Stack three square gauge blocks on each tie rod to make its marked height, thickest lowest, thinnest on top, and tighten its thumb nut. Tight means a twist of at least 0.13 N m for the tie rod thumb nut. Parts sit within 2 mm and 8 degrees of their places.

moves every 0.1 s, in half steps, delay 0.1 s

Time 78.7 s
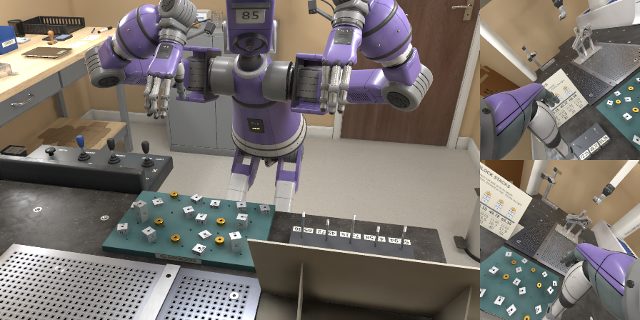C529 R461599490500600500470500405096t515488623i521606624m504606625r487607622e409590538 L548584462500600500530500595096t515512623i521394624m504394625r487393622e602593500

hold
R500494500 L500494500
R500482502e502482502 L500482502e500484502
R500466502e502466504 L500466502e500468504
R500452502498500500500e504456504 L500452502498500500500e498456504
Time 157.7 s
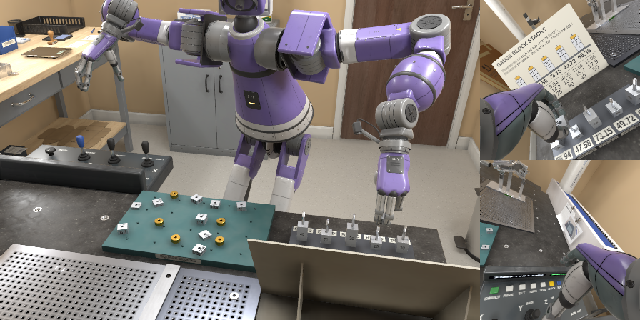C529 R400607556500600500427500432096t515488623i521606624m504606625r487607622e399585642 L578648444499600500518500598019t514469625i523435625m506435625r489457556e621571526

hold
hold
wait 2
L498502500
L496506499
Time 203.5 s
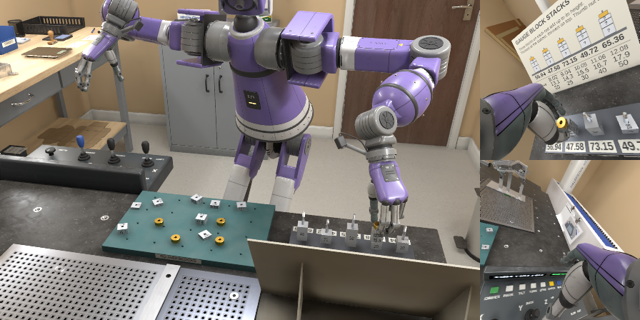C529 R400607556500600500427500432096t515488623i521606624m504606625r487607622e399585642 L578653443499600500464500593027t515474625i524432625m506432625r490460566e620585520

L500500500502400498500
L502500500502400498500
L500502500502400498500
L498502502502398500500
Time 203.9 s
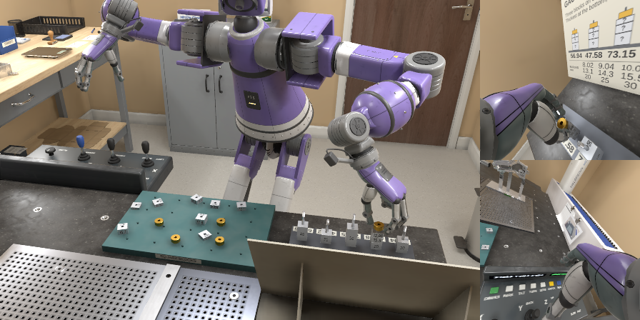C529 R400607556500600500427500432096t515488623i521606624m504606625r487607622e399585642 L578652443500600499410500543027t515474625i524432625m506432625r490460566e610590504

L498502502504400499500
L500502502504400499500e446514448
L498502502504400499500e447494452
L498498500502424500500e460484466
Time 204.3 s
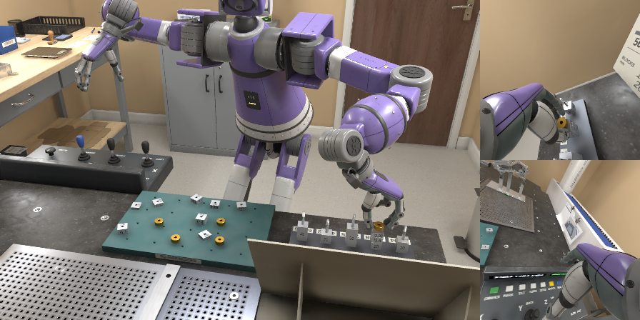C529 R400607556500600500427500432096t515488623i521606624m504606625r487607622e399585642 L578653443500600500405500468027t515474625i524432625m506432625r490460566e599592493

L500498500500466500500
L500500502
L500500502502500500500
L500500500
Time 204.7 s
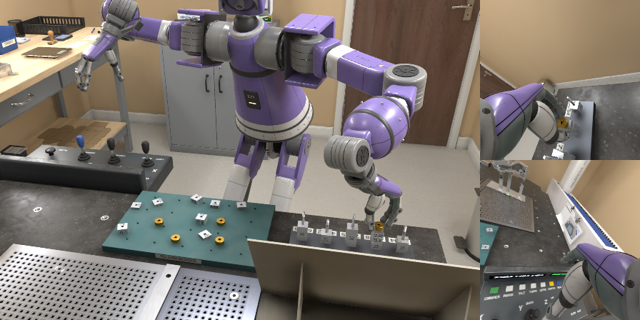C529 R400607556500600500427500432096t515488623i521606624m504606625r487607622e399585642 L578652444500600500411500454027t515474625i524432625m506432625r490460566e597591491

hold
Lt500494500i500505500m500504501
L500502500500502500500
L500502500500504500500t500494500i500505500m500505500
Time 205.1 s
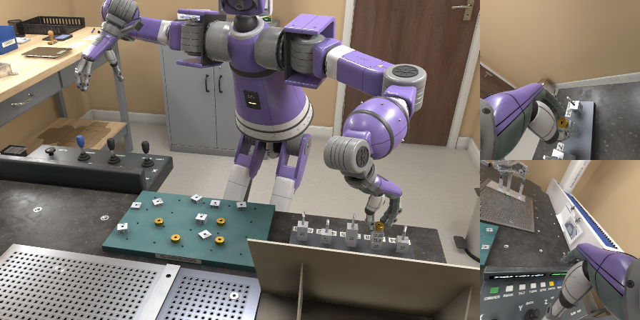C529 R400607556500600500427500432096t515488623i521606624m504606625r487607622e399585642 L578653443500600501411500455020t515471625i524435625m506435626r490460566e596591491

L500502500500504500500t500499500i500505500m500506500
L500502500500506500500i500505500m500506500
L500502500500506500500i500503500m500505500
L500500498500530500500t500494498m500501499
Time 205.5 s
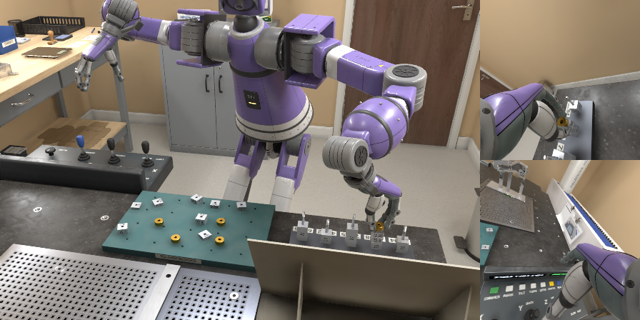C529 R400607556500600500427500432096t515488623i521606624m504606625r487607622e399585642 L578653443500600501409501458016t515471625i524439626m506440626r490460566e597591491

L500502498500572500500t501487497i499503499m500502498r500499498
L500502498498600500500t501483495i499506498m500505497r500500497
L500500500498608500500i499507497m500507497
L500500500500608500500t502485495i499508497m500508496r500500497
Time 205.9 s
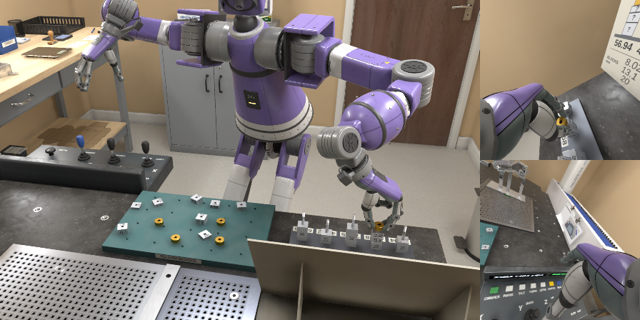C529 R400607556500600500427500432096t515488623i521606624m504606625r487607622e399585642 L578653443500600500403501523014t515468624i524439626m506439625r490460563e606590500

L500500498500610500500r500500497
L500500498500608502500m500508497
L500500500500612502500t502484495r500499497e553490587
L500500498500610502500
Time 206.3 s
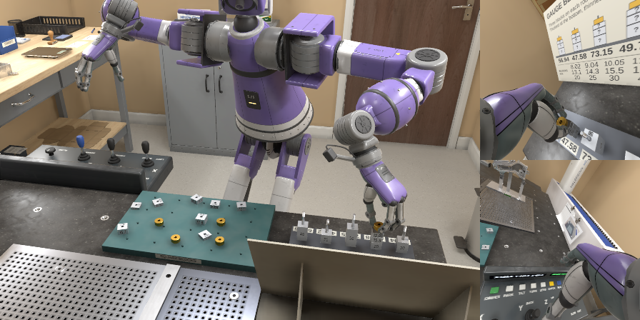C529 R400607556500600500427500432096t515488623i521606624m504606625r487607622e399585642 L578653443501600500453500588013t515468624i524440625m507439625r490460560e619587517

L498500500500606502500
L498502500500598502500m499507497r500499498
L498502498498580502500e506476519
L500500498498570502500
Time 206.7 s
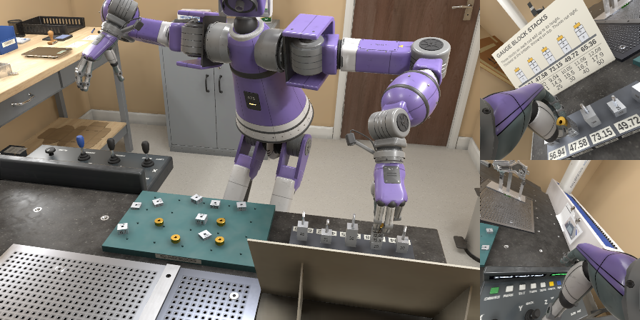C529 R400607556500600500427500432096t515488623i521606624m504606625r487607622e399585642 L578653443500600500523500597013t514468624i524440625m506439625r490458557e623583527

L500500498500564500500t503484495r500499498
L500500498500562500500
L500500498500566500500
L498500498500566502500
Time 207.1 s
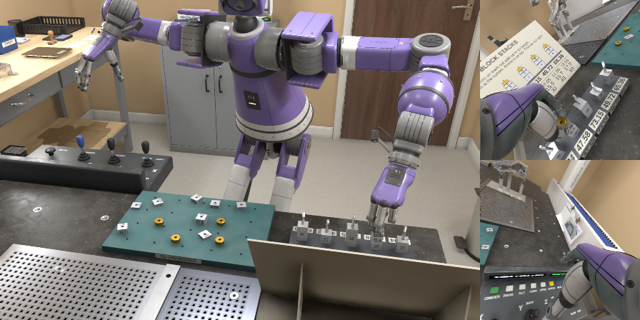C529 R400607556500600500427500432096t515488623i521606624m504606625r487607622e399585642 L578653443501600500566500575013t516468624i524440625m506440625r490457555e622583525

L498502498500574502500
L498500498500588500500
L498500498500600500500
L498500498500606500500t500484495
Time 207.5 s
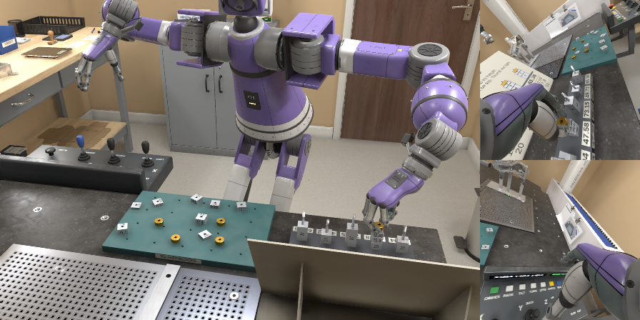C529 R400607556500600500427500432096t515488623i521606624m504606625r487607622e399585642 L578653443500600499598500520013t517468624i524440625m506441625r490457555e617588514

L496500499500588500500
L496500501502546500500
L498500500502514500500
Lt498484495m500504498
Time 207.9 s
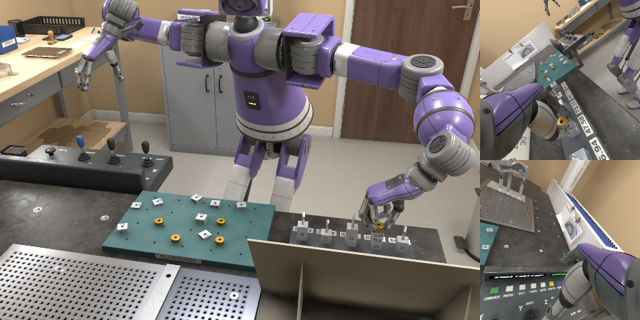C529 R400607556500600500427500432096t515488623i521606624m504606625r487607622e399585642 L578653443499600499598501480013t517468624i524439625m506441625r490457555e611590505

hold
Lt499491498i499504499m500502499
L496500501502498498500t501499500i500501500m500501500
L496500501502496498500t501501500i500499500m500499500
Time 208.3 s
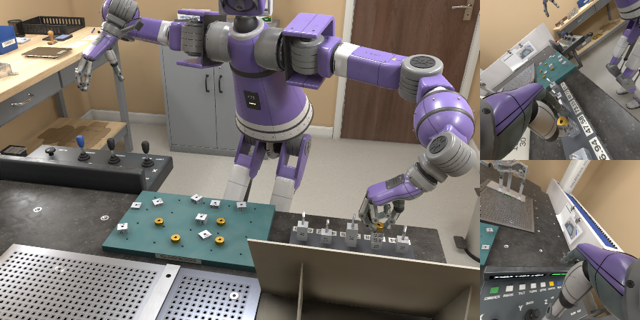C529 R400607556500600500427500432096t515488623i521606624m504606625r487607622e399585642 L578653443499600499598501481014t516469625i524439625m506440625r490457555e611590505

L498500500502494500500t501501500i500498500
L500500500502476500500t500501500i500497500m500498500
L500500500500440500500t500501500i500497500m500497500
L500500502500412498500t499504499i500495500m500494500r500501503
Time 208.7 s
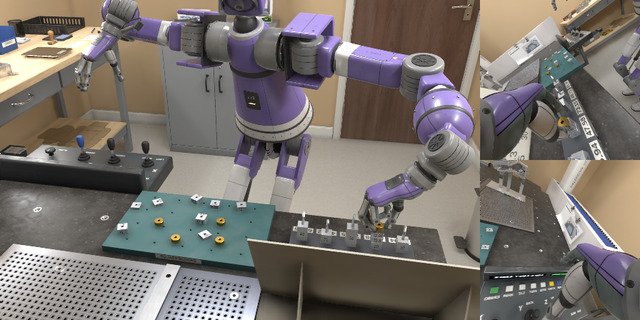C529 R400607556500600500427500432096t515488623i521606624m504606625r487607622e399585642 L577653443500600500600500504020t517472625i525437626m506438625r490457555e615589510

L501500504500402500500t499504499m500494500r500503506
L500500502500406500500t499503499i499497500r500502508
L500500502500418500500t499500500r500502506
L500498502498430500500r500500505e514478536
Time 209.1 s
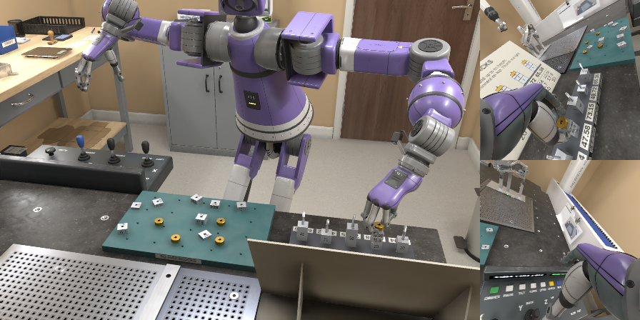C529 R400607556500600500427500432096t515488623i521606624m504606625r487607622e399585642 L578653443501600501575499566028t516475624i524433625m506433625r490460563e622583523

L500498500498434500500
L498500500498436500500
L498500500500438500500e504498509
L500500500500434502500e503520503
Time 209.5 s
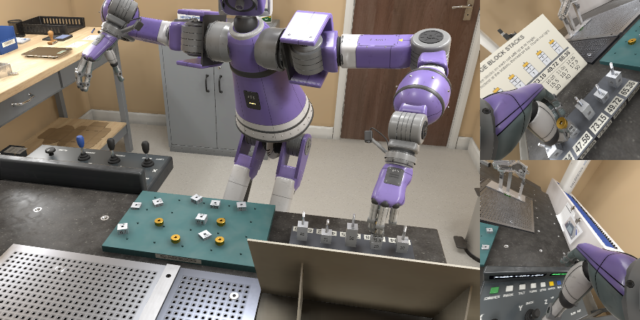C529 R400607556500600500427500432096t515488623i521606624m504606625r487607622e399585642 L578653444501600500536499593027t516474624i524432625m506432625r490460566e623580526

L500500498500422500500e501528494
L500500500500414498500
L500498498498404498500
L502498498498402498500
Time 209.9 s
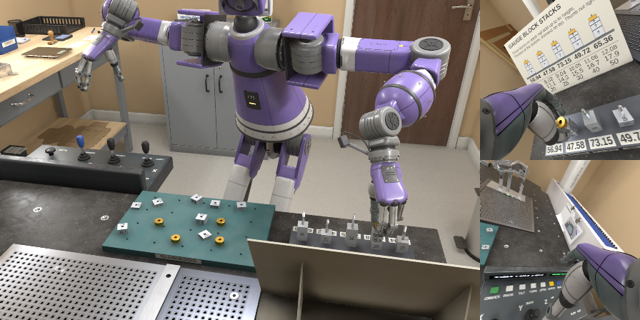C529 R400607556500600500427500432096t515488623i521606624m504606625r487607622e399585642 L577653443500600500473500596027t515474624i524432625m506432625r490460566e621585521

L502500498500400500500
L500502500502398500500
L500502500502398498500
L500500500502400498500e443516426
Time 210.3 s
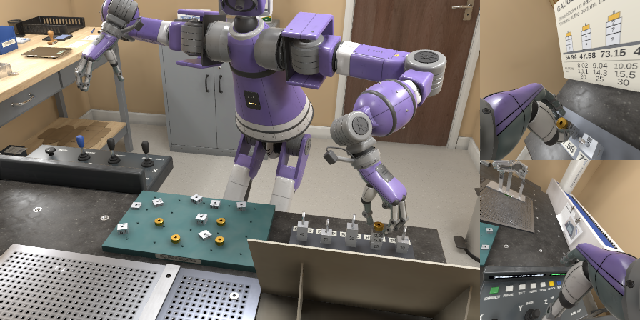C529 R400607556500600500427500432096t515488623i521606624m504606625r487607622e399585642 L578653443500600499414500551027t515474624i524432625m506432625r490460566e612590506

L498500502504400499500
L498498500502400500500
L498502502504400499500
L498502502502406500500e452500459
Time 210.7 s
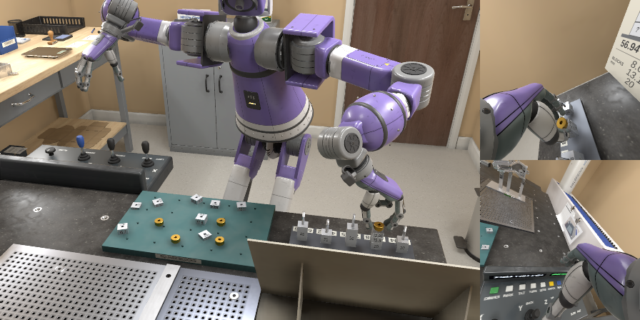C529 R400607556500600500427500432096t515488623i521606624m504606625r487607622e399585642 L578652443500600500402500478027t515474624i524432625m506432625r490460566e600593494

L498502502502442500500
L500498500500480500500
hold
L500500500500500500500
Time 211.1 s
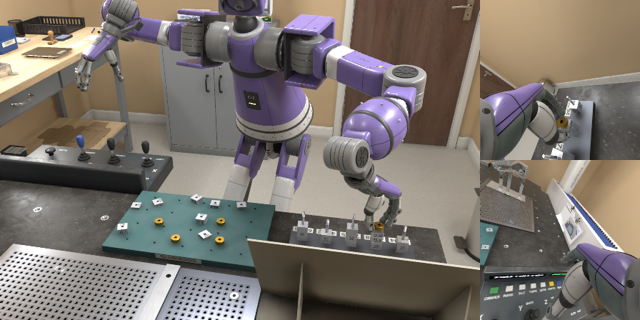C529 R400607556500600500427500432096t515488623i521606624m504606625r487607622e399585642 L578653443500600500411500454027t515474624i524432625m506432625r490460566e596592491

Lt500497500i500503500m500502500
Lt500495500i500505500m500504500
L500500500500504500500i500505500
Lt499495500i500506500m500504500
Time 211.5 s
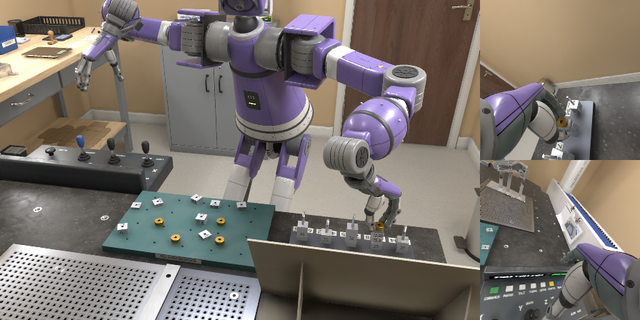C529 R400607556500600500427500432096t515488623i521606624m504606625r487607622e399585642 L578653443500600500411500455019t516470624i524436626m506436625r490460566e596592491

L502500500500504500500t499496500i500506500m500504500
L502500500500506500500t500498500i500501500m501504501
L500502500500514500500t500501499m501502500
L500502500500546500500t500493498i499504498m500501499
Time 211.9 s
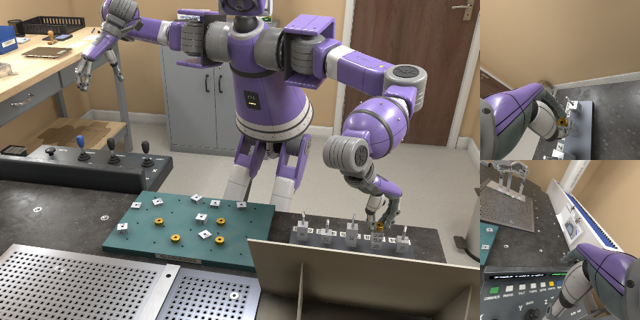C529 R400607556500600500427500432096t515488623i521606624m504606625r487607622e399585642 L578653443500600500408500460017t515470625i524438626m507438626r490460566e597592492

L500502500500582500500t500488497i499507498m500503498r500500497
L500500500500598500500t501487497i499508498m499504498
L500500500500600500500t501486496i499508498m500505498r500500497
L502502500500598500500t501485496m500506498r500500497
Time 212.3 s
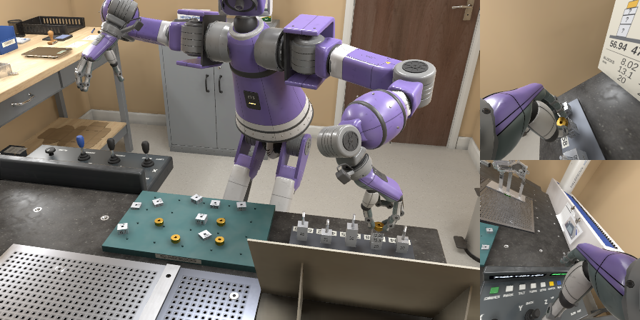C529 R400607556500600500427500432096t515488623i521606624m504606625r487607622e399585642 L578653443500600500404500527014t515468624i524440626m506439625r490460563e607590500

L502500500500596500500
L500500500500598502500r500500497
L500502498500600502500t502485495r500499497e552488579
L500502498500600502500
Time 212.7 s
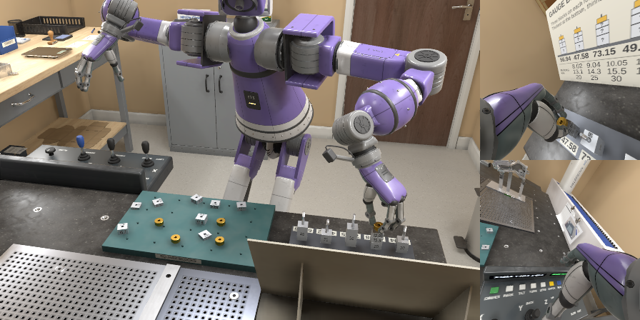C529 R400607556500600500427500432096t515488623i521606624m504606625r487607622e399585642 L578653443501600500448500585014t515468625i524440626m506439625r490459559e618588516

L500500500500598502500r500499497e536494572
L500502500500592502500
L500502498500586502500e511480530
L500502500500580502500m499506497r500499499
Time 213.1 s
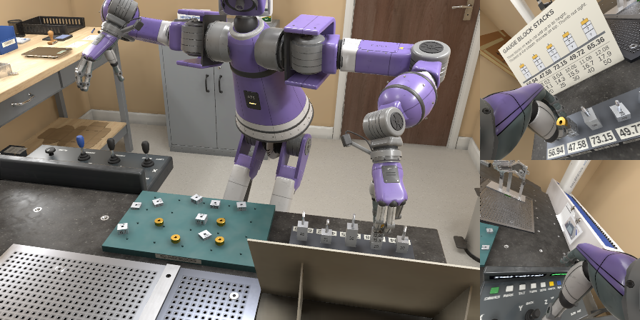C529 R400607556500600500427500432096t515488623i521606624m504606625r487607622e399585642 L578653444501600501516499599013t515468624i524440626m506439625r490458557e623585527

L500500498498570502500
L502500498498566502500
L502502498500568502500
L500502498500570500500
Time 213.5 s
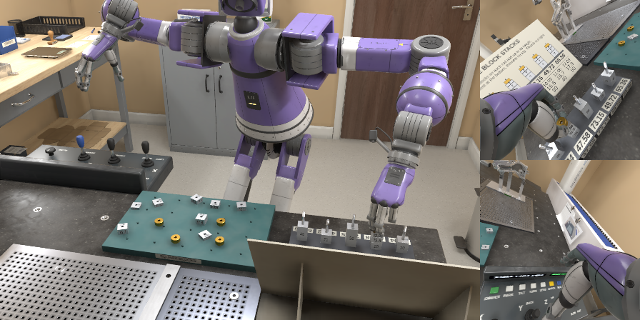C529 R400607556500600500427500432096t515488623i521606624m504606625r487607622e399585642 L578653443500600500564500577013t515468624i524440626m505439624r490457556e623584526

L500500498500572500500
L500500498500582500500
L497502497502592500500
L497500497502598500500
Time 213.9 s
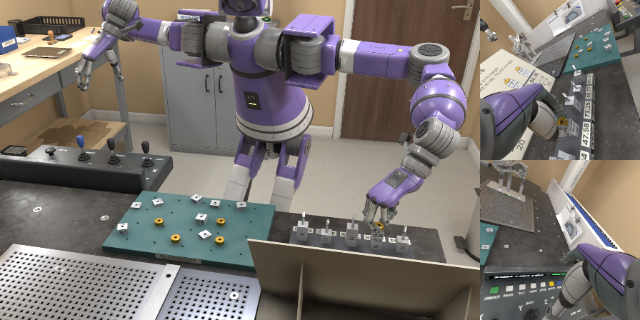C529 R400607556500600500427500432096t515488623i521606624m504606625r487607622e399585642 L578653443500600499596500527013t516468624i524440626m505440624r490457556e618588516

L498500498502598502500i498508497m501504498r500499500
L498500498502562502500
L496500499502522500500
Lt499485496m500503499
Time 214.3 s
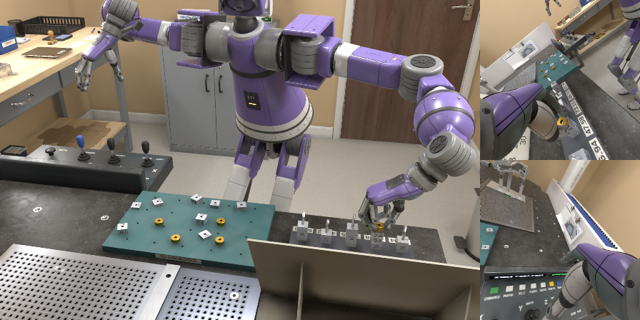C529 R400607556500600500427500432096t515488623i521606624m504606625r487607622e399585642 L578653443499600500598501480013t517468624i524440626m506440624r490457556e611590505

hold
Lt499488497i499507498
Lt500495499i500502500m500501500
L498500500500498500500t501500500i500499500m500499500
L498500500500496500500t500501500i500499500
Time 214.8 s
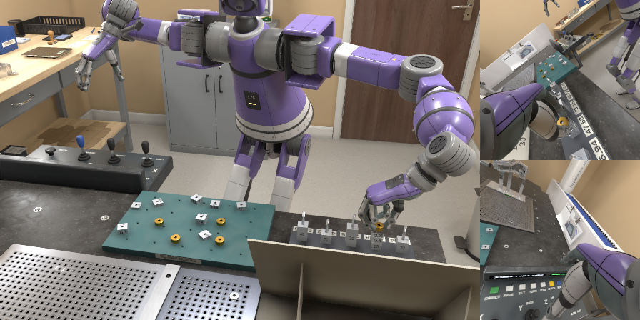C529 R400607556500600500427500432096t515488623i521606624m504606625r487607622e399585642 L578653443499600500598501480015t517469625i524439626m506440624r490456556e611590505

L498500500502490500500t500501500i499498500m500498500
L500500500502458498500t500502500i500497500m500497500
L500500500500422498500t500504499i500494500m500495500r500501501
L500500502500404500500t499504499r500502505
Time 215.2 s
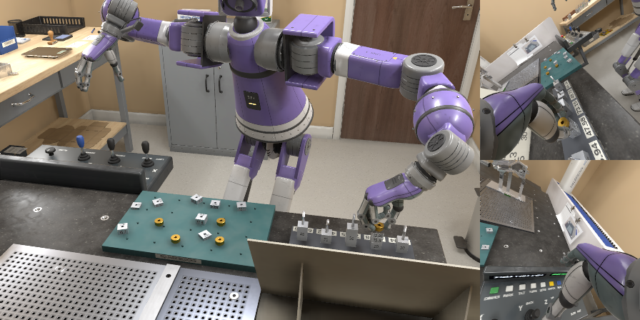C529 R400607556500600500427500432096t515488623i521606624m504606625r487607622e399585642 L578653443501600500600499503020t517472625i524437626m506437624r490456556e616588512

L500500502500400502500t499502500m500496501r500503507
L500498500498412502500t499500500r500502507
L500500500498424500500t499499500r500501505
L500500500500432500500r500500503e510482527
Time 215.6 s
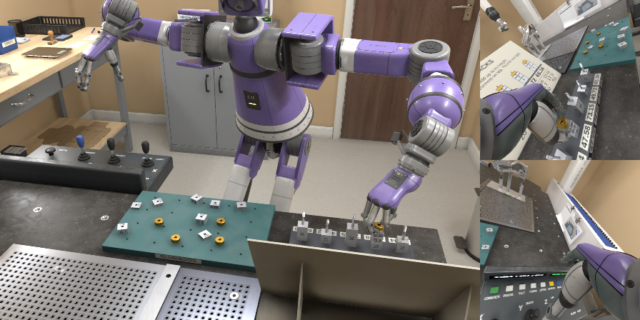C529 R400607556500600500427500432096t515488623i521606624m504606625r487607622e399585642 L578653443500600500574500567027t516475625i524432626m506433625r490460563e622583524

L500498500500434500500r500500502
L498498502500434500500
L498500502498434500500e504506507
L500502500500426500500e502526498
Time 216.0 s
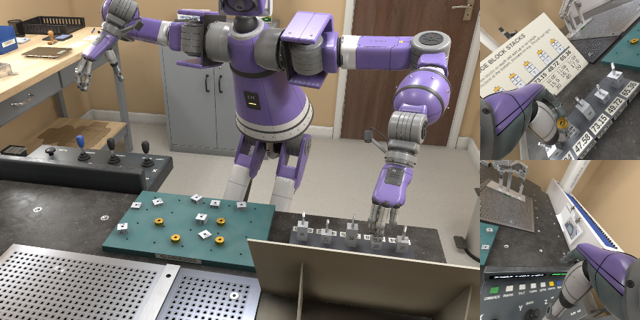C529 R400607556500600500427500432096t515488623i521606624m504606625r487607622e399585642 L578653444500600501533499594027t515474624i524432626m506432625r490460566e623582527

L501498496500416500500
L501498496498406498500
L500498498498400498500
L500500498500400498500
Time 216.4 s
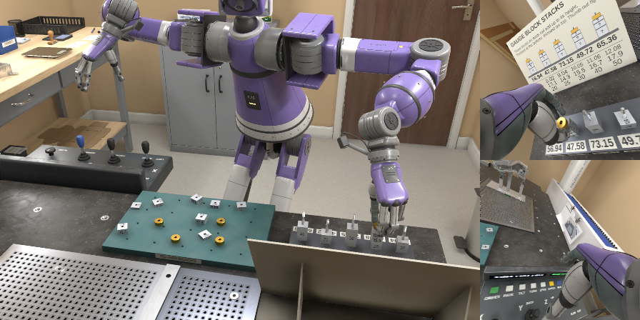C529 R400607556500600500427500432096t515488623i521606624m504606625r487607622e399585642 L578653443500600500469500595027t515474624i524432626m506432625r490460566e620586519

L500502500502400500500
L500502500502398500500
L500502500502398498500
L500502500502398498500e440512429
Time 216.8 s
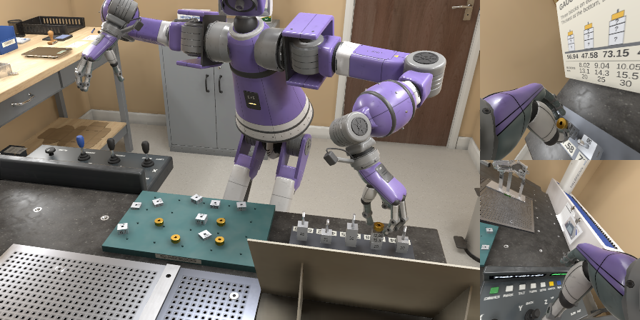C529 R400607556500600500427500432096t515488623i521606624m504606625r487607622e399585642 L578653443499600499412500548027t515474624i524432626m506432625r490460566e609591503

L500502502504402499500
L500498500504402499500
L498502502502400500500e447506454
L498500500502430500500
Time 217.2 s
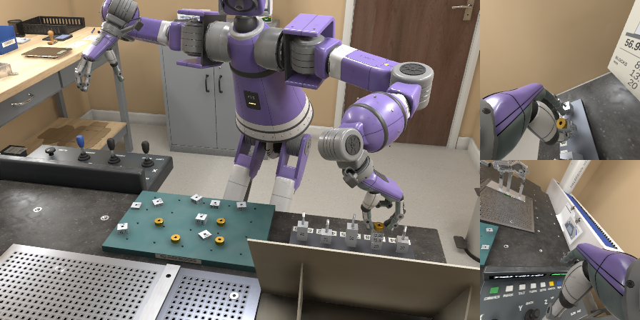C529 R400607556500600500427500432096t515488623i521606624m504606625r487607622e399585642 L578653443500600500403500475027t515474624i524432626m506432625r490460566e598592492

L500498500502470500500
hold
hold
L500500500500502500500t500499500i500503500m500501500
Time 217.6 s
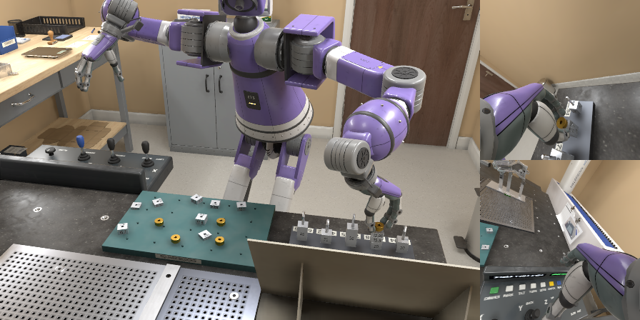C529 R400607556500600500427500432096t515488623i521606624m504606625r487607622e399585642 L578653443500600501412500453027t515474624i524432626m506432625r490460566e596592491

L500502500500504500500t500495500i500507500m500505500
L500502500500504500500
L500500500500506500500t500495500i500507499m500505500
L500500500500506500500t500496500i500507500m500505500
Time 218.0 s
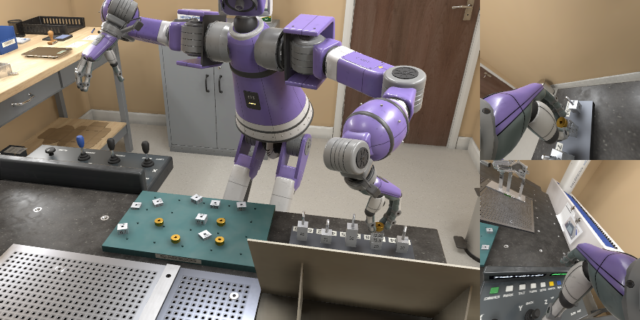C529 R400607556500600500427500432096t515488623i521606624m504606625r487607622e399585642 L578653443500600501410501456018t515470624i524438626m506436625r490460566e596592491

L500500500500514500500t499500500i499502500m500501500
L500500500500546500500t500494498i499503498m500502498r500500499
L498500500500580500500t501489496i498505497m500504497r500500497
L500500500500596500500t501486495i499507497m500506497
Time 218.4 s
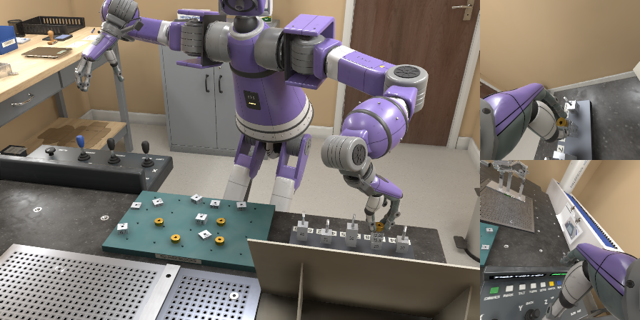C529 R400607556500600500427500432096t515488623i521606624m504606625r487607622e399585642 L578653443500600501402501480016t516469624i524440626m506438625r490460565e601592495

L500500500500598500500r500500497
L500500500500600502500i499508498r500500497
L502498500500600502500
L502498502498598500500t500488497i498506498r500500497
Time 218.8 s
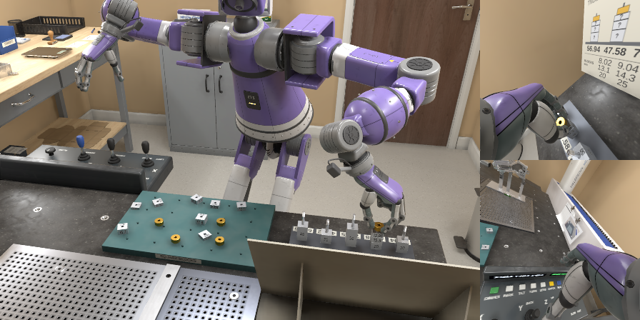C529 R400607556500600500427500432096t515488623i521606624m504606625r487607622e399585642 L578653443501600501415500553013t516468624i524441625m507438625r490460561e613589507

L502500502498598502500e550488579
L502500500500600502500r500499497
L502498500500598502500e536492572
L502500500500594502500
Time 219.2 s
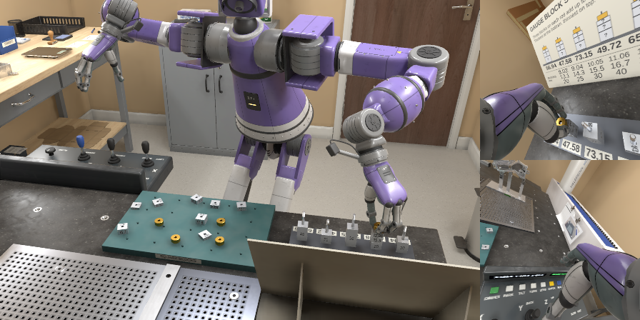C529 R400607556500600499427499432096t515488623i521606624m504606625r487607622e399586642 L577653443501600501474500596013t517468624i524441625m507439625r490459558e622587523

L502500500500590502500t498488496i499507498r500499498e514478536
L504500499498580502500
L503500497498570502500
L503498497500564502500
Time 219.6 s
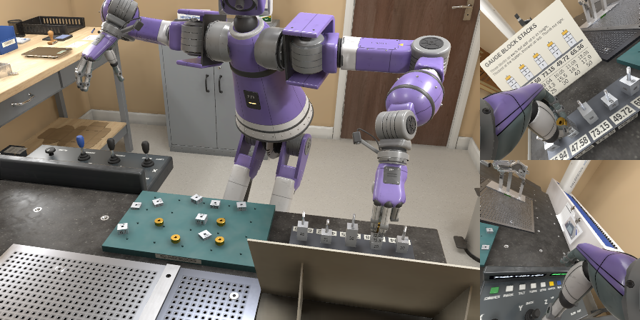C529 R400607556500600500427500432096t515488623i521606624m504606625r487607622e399585642 L577653444501600500537500593013t516468624i524441625m507438625r490458556e623583527

L503500495500566502500
L503500495500568502500
L503498495500572502500
L503498495500582502500
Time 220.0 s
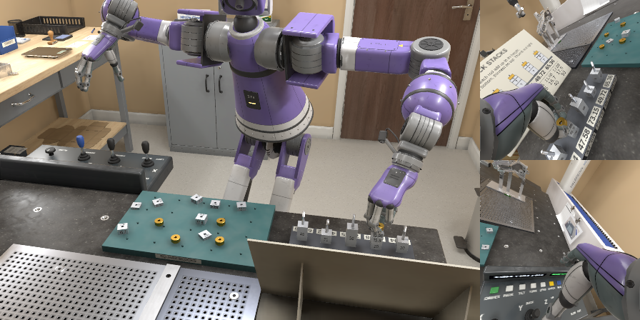C529 R400607556500600500427500432096t515488623i521606624m504606625r487607622e399585642 L578653444501600500578499562013t516468624i524441625m507439625r490458556e621586522

L501498496500590502500
L501498494500596502500
L501498494500596502500
L499498494500560502500
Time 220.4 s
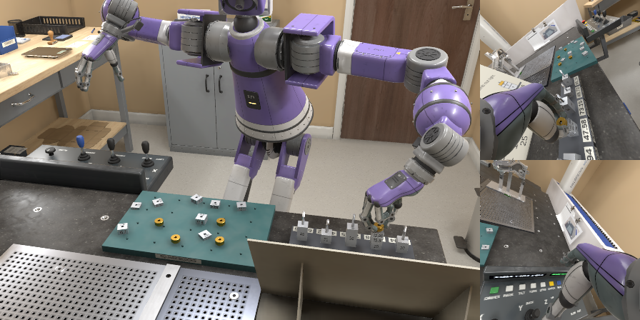C529 R400607556500600500427500432096t515488623i521606624m504606625r487607622e399585642 L578653444500600499600500497014t517468624i524441626m507438625r490458556e613589507

L497498495502522500500
hold
hold
L500500498500500500500
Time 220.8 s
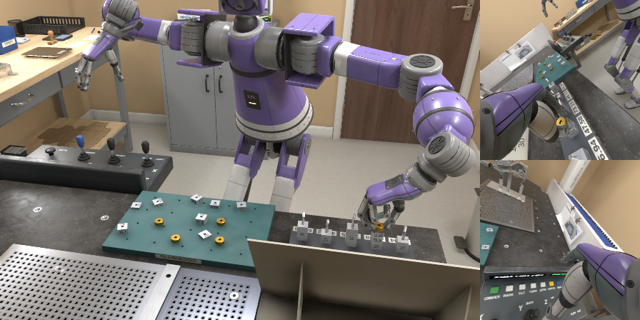C529 R400607556500600500427500432096t515488623i521606624m504606625r487607622e399585642 L578653444500600500598500479014t517468624i524441626m507438625r490458556e611590505

Lt496488496r500499500
L500500498
hold
Lt498489497i499506498
